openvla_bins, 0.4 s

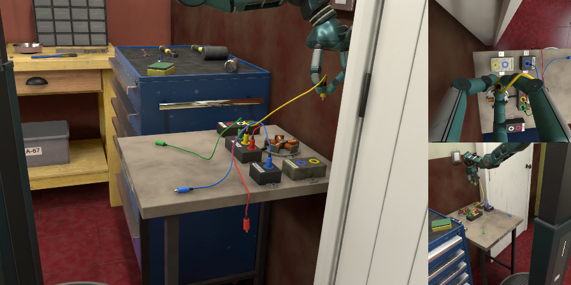R 264 -130 981, -5 99 13, -98 -7 19, 7, tips 0 -13 151, 8 5 150, -11 6 151. Base. Camera 1246, 3 -93 -36

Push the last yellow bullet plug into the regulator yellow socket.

128 128 128 128 128 128 20 128 124 131 131 130 132 125 130 133 128 128 128
